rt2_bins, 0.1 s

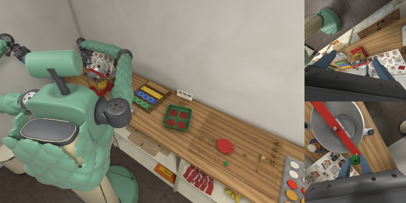R 804 344 267, -1 -1 -100, -65 76 0, 28. L 519 641 422, 12 -41 -90, 96 29 0, 110. Base. Camera -454 -516 1098, 70 13 -70, 17 -99 -1

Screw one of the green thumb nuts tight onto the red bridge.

0 128 129 128 128 128 128 255 128 128 128 128 128 128 0 128 128 128
